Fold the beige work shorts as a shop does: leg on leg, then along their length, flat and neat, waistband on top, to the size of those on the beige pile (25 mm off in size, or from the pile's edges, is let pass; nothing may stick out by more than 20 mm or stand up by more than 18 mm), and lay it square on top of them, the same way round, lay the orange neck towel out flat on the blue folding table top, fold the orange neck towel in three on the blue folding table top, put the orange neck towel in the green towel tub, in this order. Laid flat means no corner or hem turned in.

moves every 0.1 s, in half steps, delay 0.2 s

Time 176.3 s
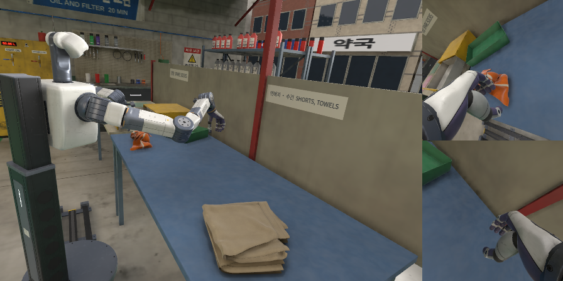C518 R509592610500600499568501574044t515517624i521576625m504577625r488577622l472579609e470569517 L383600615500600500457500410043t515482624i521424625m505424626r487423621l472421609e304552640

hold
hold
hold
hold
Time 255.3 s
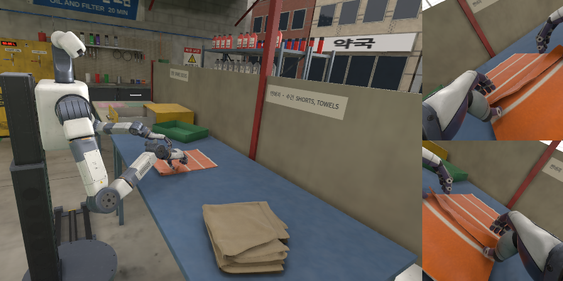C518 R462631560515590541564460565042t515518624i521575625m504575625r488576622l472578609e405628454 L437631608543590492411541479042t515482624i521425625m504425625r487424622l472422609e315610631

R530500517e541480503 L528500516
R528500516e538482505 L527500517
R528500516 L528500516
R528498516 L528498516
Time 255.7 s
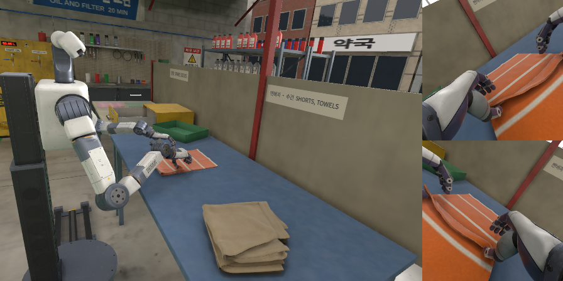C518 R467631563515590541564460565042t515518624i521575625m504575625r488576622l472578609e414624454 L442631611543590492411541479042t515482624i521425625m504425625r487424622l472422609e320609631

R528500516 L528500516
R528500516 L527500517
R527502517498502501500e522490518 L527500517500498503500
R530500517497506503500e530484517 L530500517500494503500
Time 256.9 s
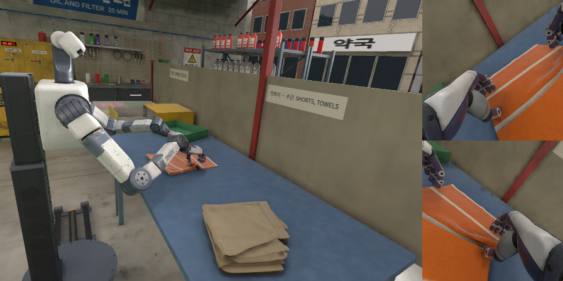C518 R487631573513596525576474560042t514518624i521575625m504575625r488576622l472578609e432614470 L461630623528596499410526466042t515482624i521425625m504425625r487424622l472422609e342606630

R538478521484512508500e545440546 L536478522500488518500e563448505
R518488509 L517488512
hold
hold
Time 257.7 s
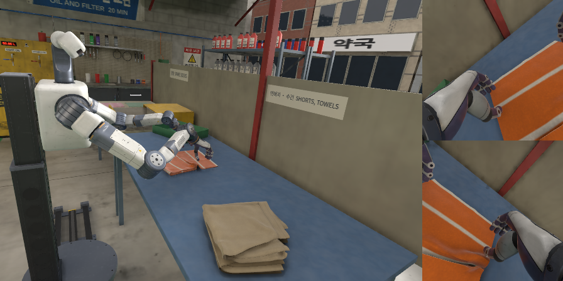C518 R496626577508599511584487554042t515519624i521575625m504575625r488576622l472578609e444600482 L469626628514599501411513456042t515482624i521425625m504425625r487424622l472422609e359595629

R530508517504526507500t500498500e516468529 L531506519491472502500t500501500e536470494
R534510519505532509500e514466535 L534510519491466502500e542464491
R534512519506536511500e513464538 L534514519488462502500e545462486
R531514516505538512500e513460541 L532514520487460500500e545460486
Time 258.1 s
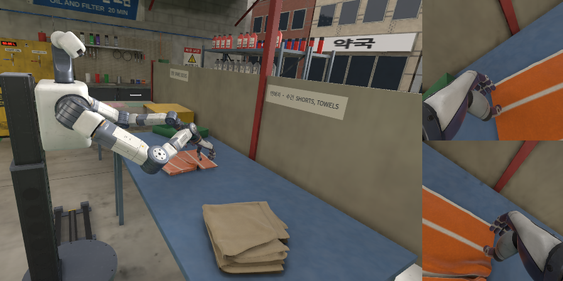C518 R500627580505599512591491540039t515520624i521574625m504574625r488575622l472577609e447596486 L474627630513599498419510443038t515479624i521426625m504426625r487425622l472423609e364592628

R527516514505540512500e510460541 L528516518487460500500e546460483
R523518512505536509500e508464538 L523518515490464500500e542464481
R518520509502524506500e503474529 L516520510494476502500e532474482
R512520505501514504500e499484521 L512520508497486503500e521484485
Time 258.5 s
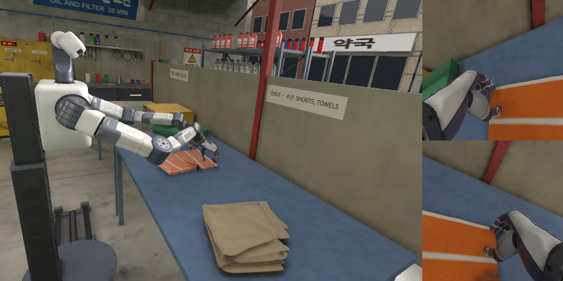C518 R506630583500599515599497515040t515519624i521574625m504574625r488575622l472577609e449588494 L480630634514599493437503422039t515480624i521426625m504426625r487425622l472423609e373585625

R508520504500508503500e498490517 L508518504498492501500e515492487
R505514503e499492511 L504516505e509494492
L501508502500498500500
R500502500
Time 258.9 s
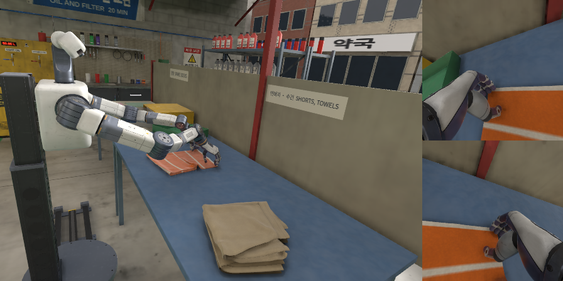C518 R509634584499599516600500505040t515519624i521574625m504574625r488575622l472577609e449584499 L482634635513599492445500416039t515480624i521426625m504426625r487425622l472423609e378581622

hold
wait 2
R500502500 L500502500
R500506500 L502506499
R498508501 L502508499
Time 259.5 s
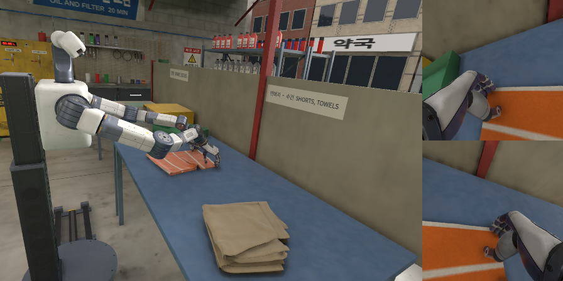C518 R509635585499599516600500505040t515519624i521574625m504574625r488575622l472577609e449584499 L482634636513599492445500416039t515480624i521426625m504426625r487425622l472423609e379580621

R500508503 L502508499
R500506503 L500506500
R501506502 L500506500
R498508501 L500508500
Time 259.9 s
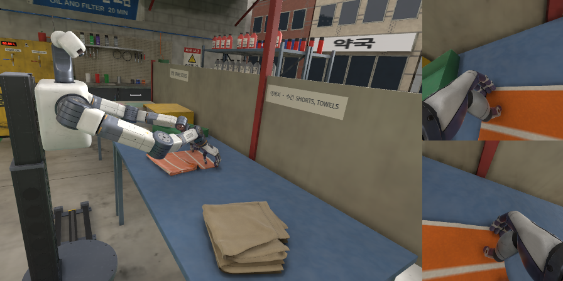C518 R509636585499599516600500505040t515519624i521574625m504574625r488575622l472577609e449584500 L483636635513599492445501416039t515480624i521426625m504426625r487425622l472423609e379581621

hold
L502508499
Rm500501501
R501508502
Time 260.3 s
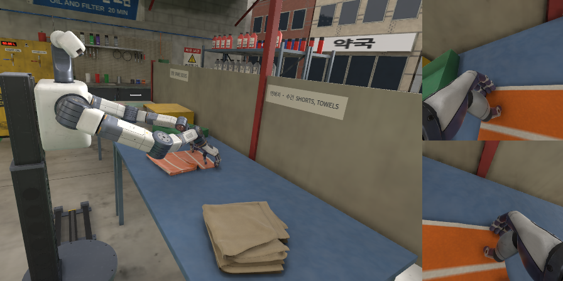C518 R509636585500599516600500505040t515519624i521574625m504574625r488575622l472577609e449584500 L483636635513599492445501416039t515480624i521426625m504426625r487425622l472423609e379581620

hold
Lt500501501m499499501
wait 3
Rt500504500i500496500m500496501r500495500l500494500 Lt500494500i500504500m500505500r500506500l500506500
R503506503 L499508498
R502508506t500504500i500496500m500496500r500495500l501494500 L497508497i500504500r500506500l500506500
R502508506t500504500i500496500m500495500r500495500l501494500 L496508495t500494499i500504500m500504500r500506500l500505500
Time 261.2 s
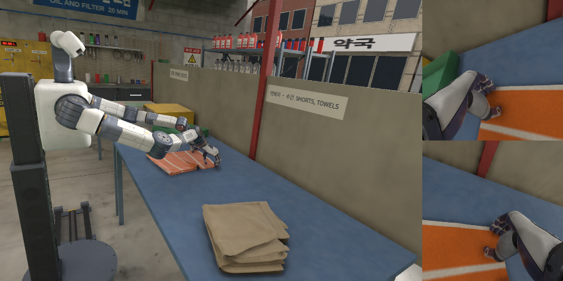C518 R509636585500599516600499505038t515520624i521573625m504573625r488574622l472575609e449584500 L483636635514599492445501416038t515480625i521427625m504427625r487427622l472425609e379581620

R502506506i500496500m500496500r500495500 L496508495i500504500m500504500r500506500l500505500
R504506505t500504500i500496500m500497501r500495500l500495500 L496508495t500495500i500504500m500504501r500506500l500505500
R504506505t500504500i500496500m500497501r500495500l500496500 L496508495i500504500m500503501r500506500l501505500
R505506506t500504500i500496500m500497501r500495500l500496500 L496508495t500497500i500504500m500504501r500506500l501505500
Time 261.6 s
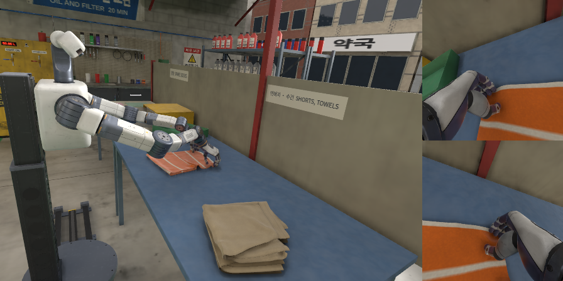C518 R509636586500599516600500505027t515525624i521568625m504566624r488566622l473567609e448584501 L482636634514599492445501416025t515473624i521432625m504433624r487435622l472433609e379581621

R505506506t500504500i500496500m500497501r500495500l500496500 L496508495t500496500i500504500m500504500r500506499l500505500
R504506507t500505500i500496500m500497501r500495500l500496500 L496510495t500496500i500505500m500504500r500507499l500504500
R502506506t500505500i500496500m500497501r500495500l500496500 L496510495t500496500i500505500m500504501r500506500l500505500
R504506505t500505500i500496500m500497501r500495500l500496500 L496508495t499495500i500505500m500503501r500505500l500505500
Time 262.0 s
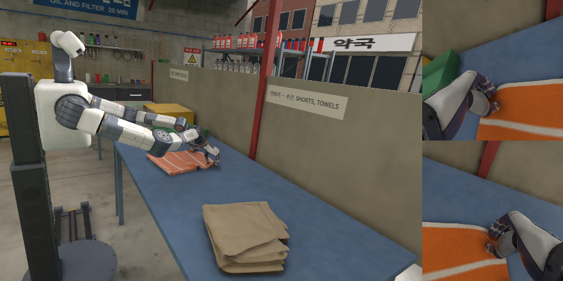C518 R510636587500599516600500505018t515529624i521563625m504561624r488560622l473562609e448583503 L481636633514599492445501416015t515469624i521437625m504439625r487442622l473439609e378582621

R505506506t500505500i500495500m500497501r500494500l500496500 L496508495t499495500i500505500m500504501r500505500l500505500
R505508506t500505500i500495500m500497501r500494500l500496500 L496510495t500495500i500505500m500504501r500506500l500505500
R504506505t500506500i500495500m500497501r500494500l500495500 L496510495t500494500i500506500m500504501l500505500
R503506503t500507500i500494500m500497501r500495500l500495500 Lt500494499i500507499m500505500l500504500
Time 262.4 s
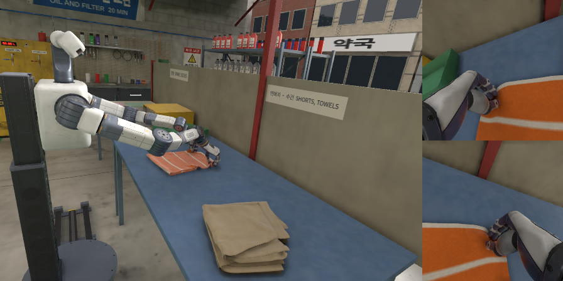C518 R511636588500599516600500505008t515533625i521558625m504555624r488554622l472557609e448583504 L481636632514599492445501416006t515464625i521442626m504444625r487449622l472445609e377582622

Rt500508499i500494499m500496500l500495500 Lt500493499i500507499m500505500
Rt500504498i500493498m500495500 Lt500493500i500506499m500501500
Rt500506499m500499500 L498510501i500505499m500499500
Rt502519494i499492497m500497498 Lt501493498m500502499
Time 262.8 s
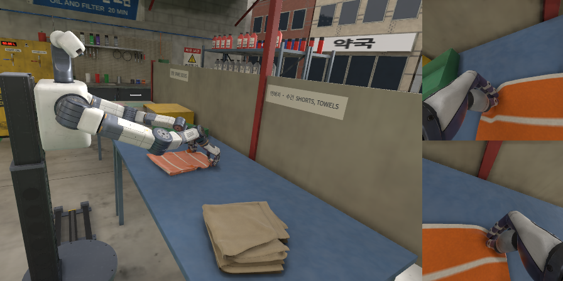C518 R511636588500599516600500505002t515535626i521553626m504552625r488548622l472551609e447582505 L480636632514599492445501416000t515460625i521449626m504448626r487453622l472450609e377582622

Rt503533487i498486494m500494496 Lt503478491i498512495m500509497
Rt506544477i498479489m501490494 Lt505464482i497518491m501512495
Lt507459478i498521489m501513494
Ri500479490 Lt508461479i498521489
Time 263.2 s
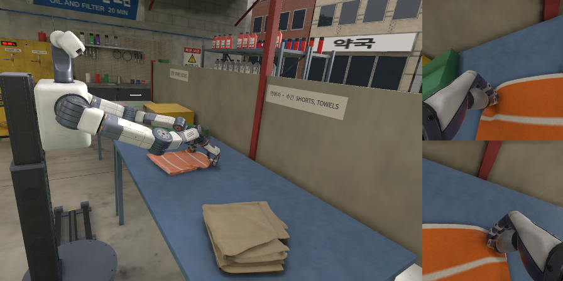C518 R511636588499599516600500505000t514536626i520551626m504552625r488547622l472549609e447582505 L480636632514599492445501416000t513458625i521452625m504450625r487453622l472451609e377582622

hold
hold
hold
hold
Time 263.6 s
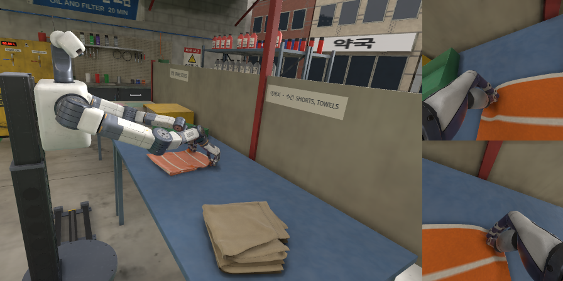C518 R511636588499599516600500505000t516539625i522552626m506553625r488547622l472549609e447582505 L480636632513599492445501416000t515455625i522450626m508451625r487453622l472451609e377582622

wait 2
R504498502501500502500 L500498500497500500500
R504488502504498502500 L500488500496502498500
R504474502508496504500e518480480 L497474503492500494500
R501466502511494504500e522474474 L495466504489498493500
R500472500508496504500e516480482 L494474502492498494500
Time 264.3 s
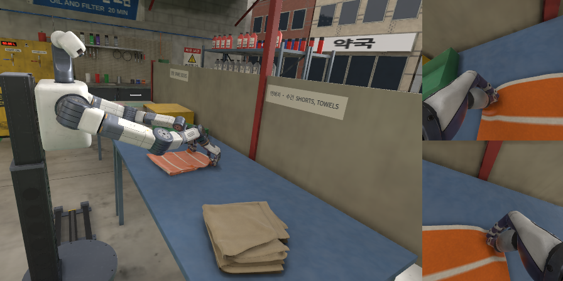C518 R511635589498598518600501506000t516539625i522552626m506553625r488547622l472549609e448582505 L480635632514599490445500417000t515454624i522450626m508451626r487453622l472451609e376582623

hold
L500500500
hold
Lt500502500i499500500m496499500r500496500l500499500
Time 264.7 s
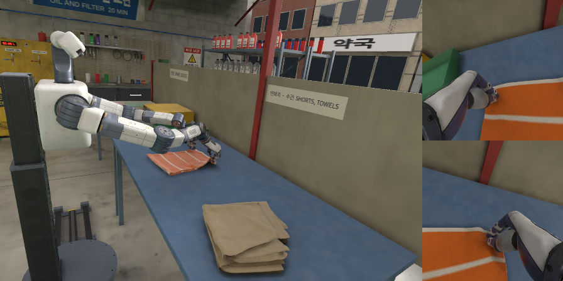C518 R511631589496597522600502508000t516539625i522552626m506553625r488547622l472549609e451579501 L479631632518597486446498416000t515454624i522450626m508451626r487453622l472451609e374582626

Ll500497500
Lt500502500
Lt501498498
Lt501497498i500502499
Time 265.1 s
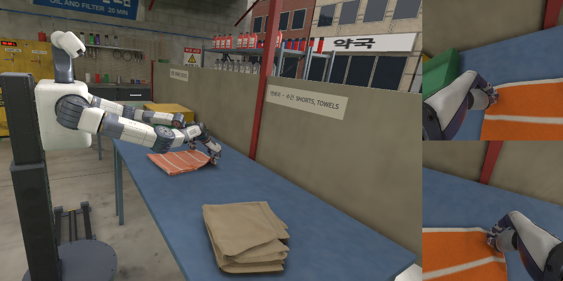C518 R511630589496597522600502508000t516539625i522552626m506553625r488547622l472549609e451578501 L479630632518597486446498416000t514457625i521449626m504450626r487450622l472449609e374581626

hold
Lt501498499i500501499
Lt501497499i500501499
hold
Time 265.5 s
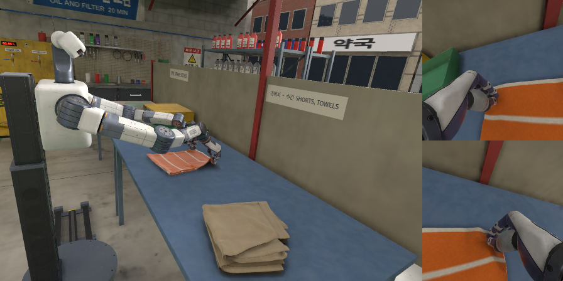C518 R511631589496597522600502508000t516539625i522552626m506553625r488547622l472549609e451578501 L479631632518597486446498416000t514457624i522449626m504450625r487449622l472448609e374581626

Ll500499500
L504500502505506506500t501503500i500496501m500494500r500494500l499494501
L505500503512514511500t500516501i501486502m499485501r500489500l499487501
L507500505516516513500t500526501i501474502m499477501r500479500l500479500
L507502505516516513500t500522500i499483500m500484500r501484500
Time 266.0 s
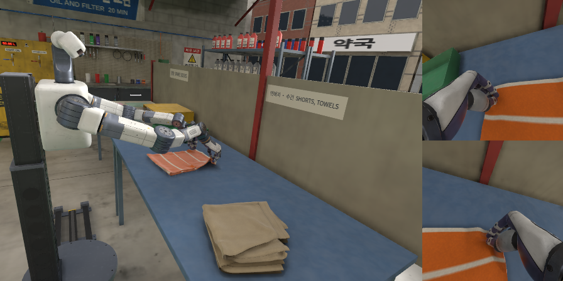C518 R511631589496597522600502508000t516539625i522552626m506553625r488547622l472549609e451578501 L479631632516598487445498417000t514457623i522448625m504449625r487448622l472446609e374581626

L506502508515514511500i499489498m501488499
L505504506513512510500r500493500l501494499
L504504505509508508500
L503504503507506505500t501500501i499500500
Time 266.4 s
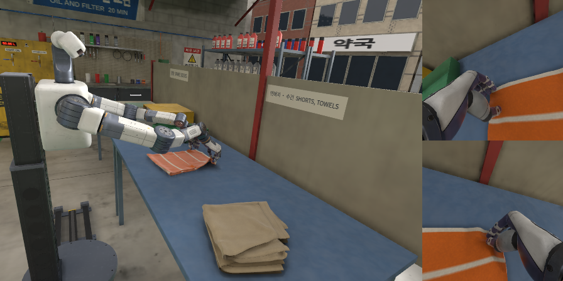C518 R511631589496597522600502508000t516539625i522552626m506553625r488547622l472549609e451578501 L480631634507600496436501423040t514482624i522426626m503427626r488428622l472425610e378578624

L501506502
L500508500
L500508500
L500508500
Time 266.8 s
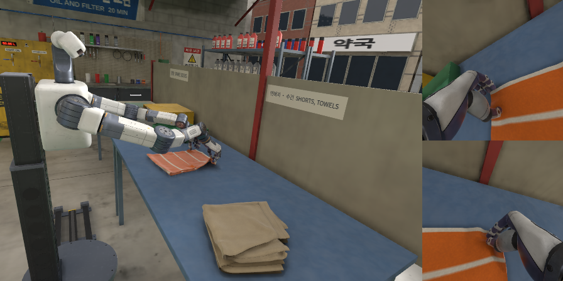C518 R511631589496597522600502508000t516539625i522552626m506553625r488547622l472549609e451578501 L481632635503600501432503426044t515483625i521424625m504424625r487424622l472422609e379578622

L500508500e504492502
L500508500e504490502
L501506502
L500508500
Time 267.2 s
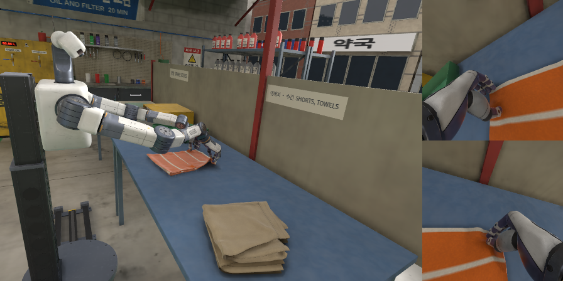C518 R511631589496597522600502508000t516539625i522552626m506553625r488547622l472549609e451578501 L481634635503600501432502426043t515483625i521424625m504424625r487424622l472421609e379578622

hold
hold
hold
hold
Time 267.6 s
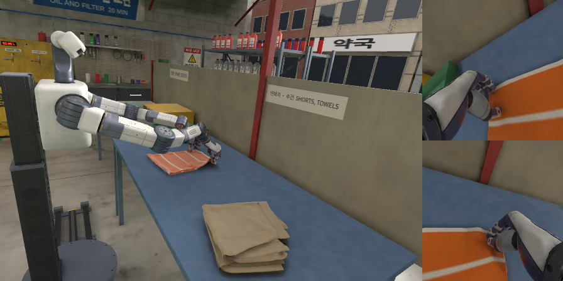C518 R511631589496597522600502508000t516539625i522552626m506553625r488547622l472549609e451578501 L481635635503600501432503426043t515483625i521424625m504424625r487424622l472421609e380577622

L500504500
L500506500
L500508500
L500508500
L500508500
L500510500
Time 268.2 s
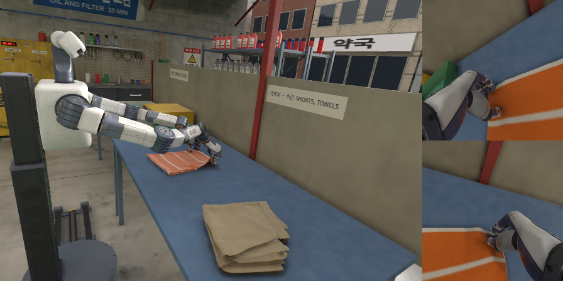C518 R511631589496597522600502508000t516539625i522552626m506553625r488547622l472549609e451578501 L481636635503600501432503426043t515483625i521424625m504424625r487424622l472421609e380577622

hold
Lt500499499
Lm500501500
hold
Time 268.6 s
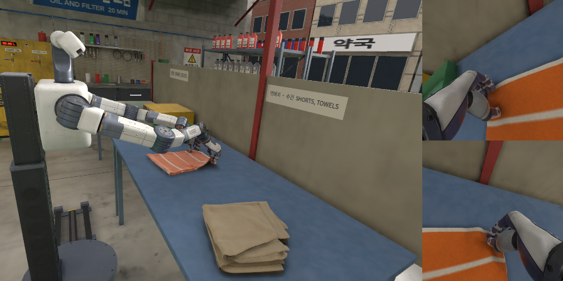C518 R511630589496597522600502508000t516539625i522552626m506553625r488547622l472549609e451578501 L481636635503600501432503426043t514482624i521424625m504424625r487424622l472421609e380578621

L500508500t501499500
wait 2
L500508500t501495500i500505500m500505500r500505500l500506500
L499508498
L496510495i500506500m500505500r500506500l500506500
L495510497t500497500i500506500m500505500r500506500l500506500
L495510497t500497501i500506500m500505500r500506500l500505500
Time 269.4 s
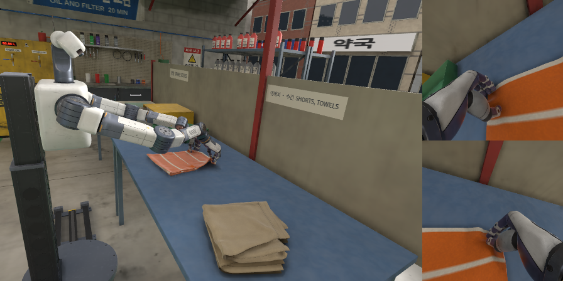C518 R511630589496597522600502508000t516539625i522552626m506553625r488547622l472549609e451578501 L481636634503600501432503426036t515479624i521428626m504428625r488428622l472427609e380578621

L495510497i500506500m500505501r500506500l500505500
L493510495t500497500i500506499m500504500r500506500l500505500
L493510495t501496500i500506500m500505500r500506500l500505500
L495510497t500496500i500505500m500505500r500506500l500505500
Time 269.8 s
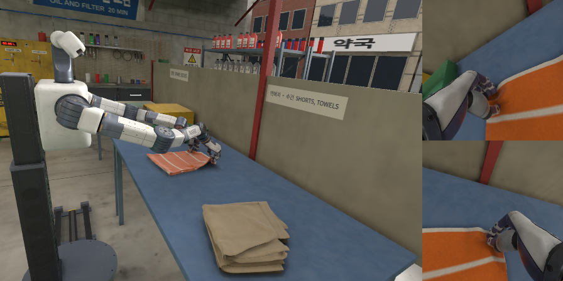C518 R511630589496597522600502508000t516539625i522552626m506553625r488547622l472549609e451578501 L480636633503600501432503426025t515475624i521435626m504434626r487436622l472433609e379578622

L495510497i500505500m500505500r500506500l500505500
L495510497t500496500i500506500m500505500r500506500l501505500
L493510495t500496500i500506500m500505500r500506500l501505500
L493510495t500496501i500506500m500505500r500506500l500505500
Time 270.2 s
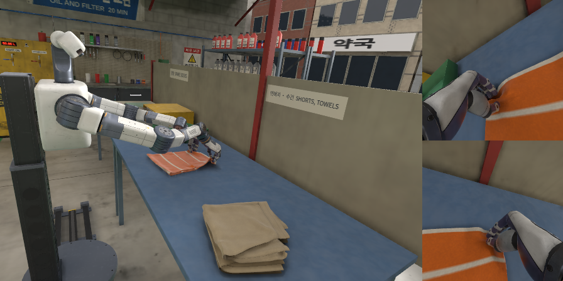C518 R511630589496597522600502508000t516539625i522552626m506553625r488547622l472549609e451578501 L479636633503600501432503426014t515470624i521441626m504440625r487443622l472440609e378578623

L493510495t500496500i500507499m500505500r500506499l500504500
Lt500495500i500507499m500506500r500505499l500505500
Lt500494500i500507499m500506500l500505500
Lm500506499l500504500
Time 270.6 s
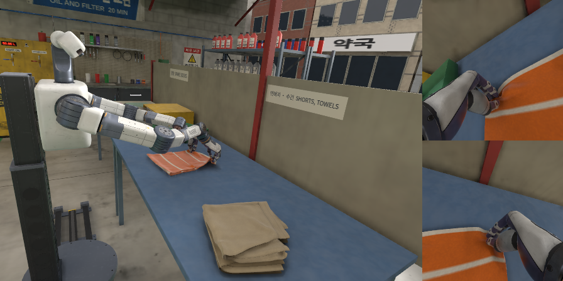C518 R511630589496597522600502508000t516539625i522552626m506553625r488547622l472549609e451578501 L478636632503600501432503426005t515466625i521447626m504445626r487451622l472446609e377579624

Lt500492498m500503499
L497512500t502477491i498514494m501507496
Lt504464483i497521490m501511494
L497510500t505459479i498524488m501512494
Li498525488
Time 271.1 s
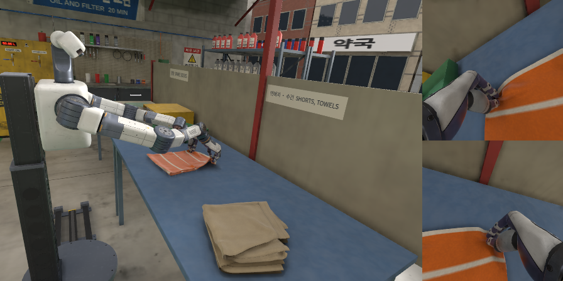C518 R511630589496597522600502508000t516539625i522552626m506553625r488547622l472549609e451578501 L478636631503600501432503426001t515465625i521449626m504448626r487453621l472451609e377579624

hold
hold
hold
hold
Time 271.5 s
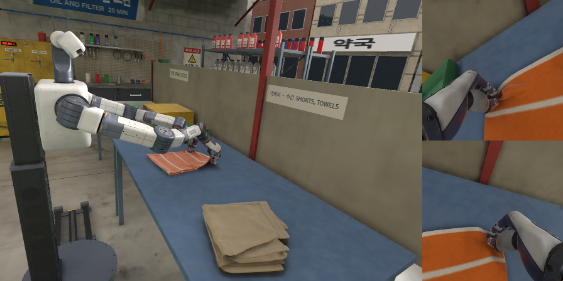C518 R511630589496597522600502508000t516539625i522552626m506553625r488547622l472549609e451578501 L478636631503600501432503426000t515463625i522449626m502451625r487453621l472451609e377579624

R500500503503496500500 L497496503493498498500
R498496504504494499500 L494482505488496495500
R494482502507492502500 L491462508485494491500
R489464496511490504500 L484444506488494489500
R481448490517484504500 L474432500490496488500
R473440486518480503500 L465430492490498485500
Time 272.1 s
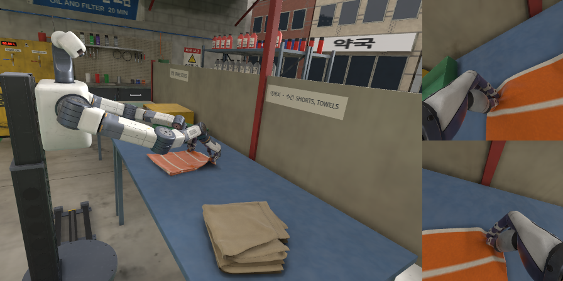C518 R511629590495597524599502512000t516540625i522552626m506553625r488547622l472549609e451579499 L477633632506600494434500425000t514463625i522449626m502451625r487453621l472451609e375578627

R464440481520478502500 L459432485492502484500m503510495
R456442474520478499500 L455440477494506484500
R448448465520478496500 L449450469499510483500
R445454458519480492500 L446456462500512482500
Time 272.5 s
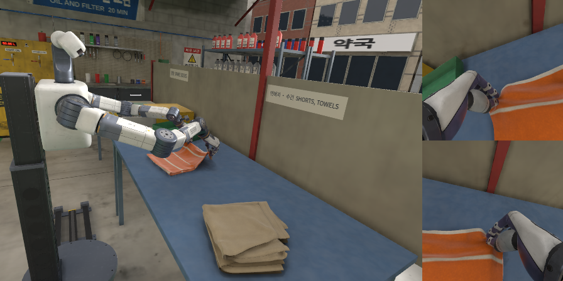C518 R505618587490593535597502524000t516540625i522552626m506552625r488547622l472549609e455578487 L471619630517598488435502424000t514463625i522449626m502451625r487453621l472451609e365575636

R440466456518480488500 L440466459505514481500
R438478455519480485500 L439478457508516481500t506461479e432518525
R440492456516482482500 L440492459508514481500e436522519
R446500459515484480500 L447500463509512482500
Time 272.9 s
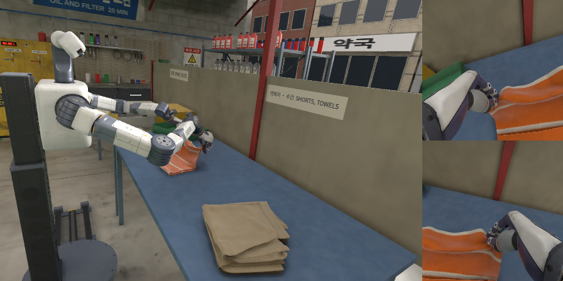C518 R495608580490589545593492537000t516540625i522552626m506552625r488547622l472549609e455580469 L461610623528595488431511429000t514463625i522449626m502451625r487453621l472451609e353575643

R464502475510490487500 L468502477507508489500
L488502489
hold
hold
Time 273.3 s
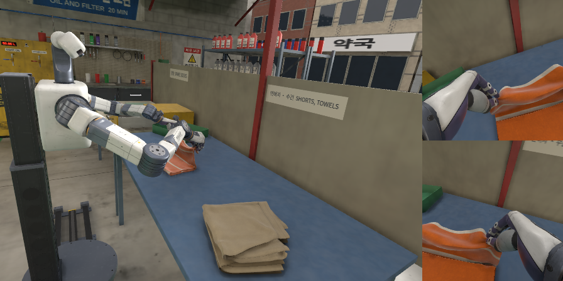C518 R484607573495585553587477545000t516540625i522552626m506552625r488547622l472549609e452583455 L451609616538592491427524436000t514462625i522449626m502451625r487453621l472451609e342579646

hold
hold
hold
hold
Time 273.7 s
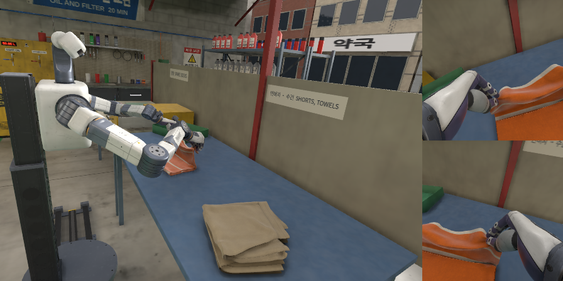C518 R484607573495585553586477545000t516540625i522552626m506552625r488547622l472549609e452583454 L451609616538592490427524436000t514462625i522449626m502451625r487453621l472451609e342579646

hold
hold
R497500497502498499500 L497498500499502498500
R488498489505496493500 L489496493496512493500
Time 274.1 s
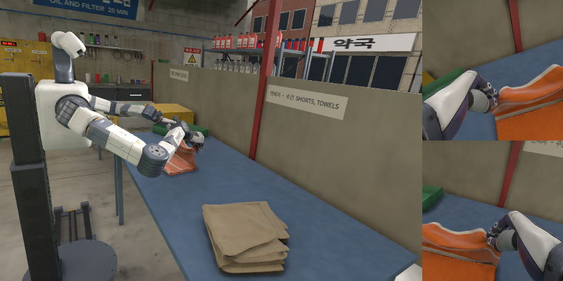C518 R484607573495585553586477545000t516540625i522552626m506552625r488547622l472549609e452583454 L451609616538592490427523436000t514462625i522449626m502451625r487453621l472451609e342579646

R478498482509494485500 L478496489495524488500
R469502479512492480500 L472498484494530484500
R468506477513492479500 L469502484495530481500
R470510476513492479500 L469510481493532482500
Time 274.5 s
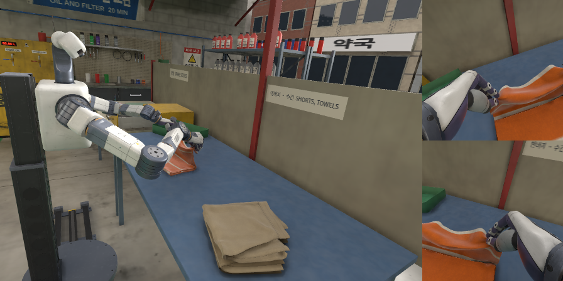C518 R483607572496584554585474546000t516540625i522552626m506552625r488547622l472549609e451584451 L450609615540591487424525439000t514462625i522449626m502451625r487453621l472451609e337579648

R469510479512492480500e460544463 L472512482493530482500
R469512481513490481500e436582475 L473512483500520482500
R470514483512492483500e416606486 L474512480509508480500e454556478
R478514482510494484500e418596492 L478508474512504480500e458608452
